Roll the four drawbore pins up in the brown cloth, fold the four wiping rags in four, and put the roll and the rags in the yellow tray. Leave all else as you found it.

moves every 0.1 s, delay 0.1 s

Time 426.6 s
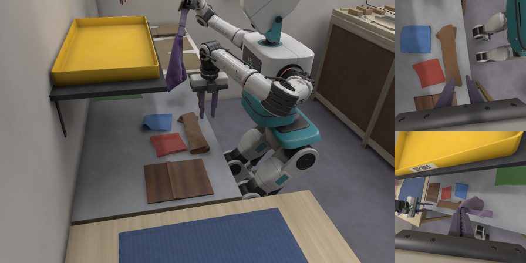C534 R481608596485583447481550584002e511606679 L511657508499600507598500521034e560605447

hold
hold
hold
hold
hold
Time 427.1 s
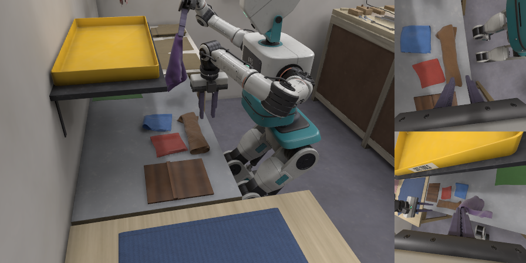C534 R481608596485583447481550584002e511606679 L511657508499600507598500521034e560605447

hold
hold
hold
R499500500500503500500 L498499504502499501500
R498500499500506500500 L497498509504498502500
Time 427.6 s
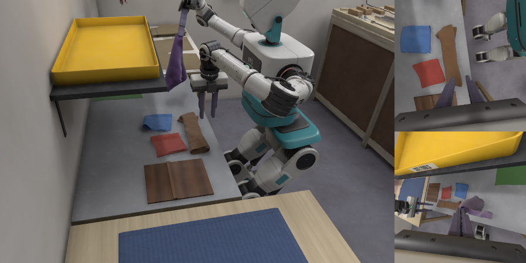C534 R481608596485583447481550584002e511606679 L511657508499600507598500521034e560605447

R498500499500508500500 L495497513507497504500
R497500499500510500500 L493497516509496505500
R497500498500511500500 L493496518509495505500
R497500498500511500500e503494501 L493496519509495505500
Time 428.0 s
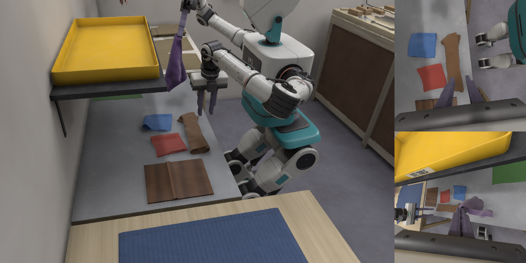C534 R480608595479584449492550586002e511605679 L509656513493598516597503526034e561606446

R497500499500512500500 L493496519509496505500
R497499499500512500500 L492497518509496505500
R497500498500511500500 L492497518509496505500
R496500498500511500500 L492496519509496505500
